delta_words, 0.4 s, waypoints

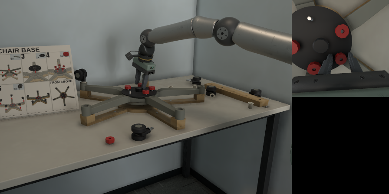R -23 340 1281, -16 97 18, -61 -24 76, 39. Camera 427, 0 30 95, 100 -1 0

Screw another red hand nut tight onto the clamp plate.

R right 2 down 2 away 2 tipaway 8 ccw 47 tipright 9 close 1
